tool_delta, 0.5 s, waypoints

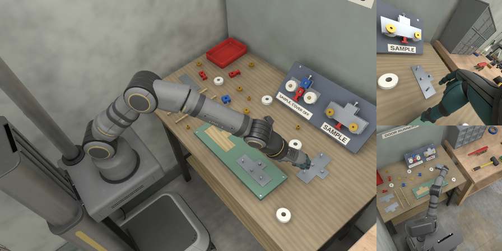R 187 814 464, 5 98 20, 91 4 -41, 47, tips 13 -2 105, 13 79 106, 5 36 62. Base. Camera 891, -13 77 62, 99 17 0

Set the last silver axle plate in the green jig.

R541572540485501552501t500500500i500500500m500500500 B500500500
